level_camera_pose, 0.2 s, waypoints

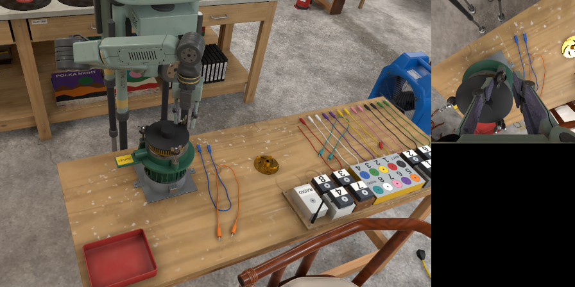R 5 777 915, 0 100 0, 100 0 -7, 38. Base. Camera 998, 9 69 72, 99 -13 0
R501694479500600500600500493038 B500500500

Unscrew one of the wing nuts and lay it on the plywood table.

R506694475500600500600500496038
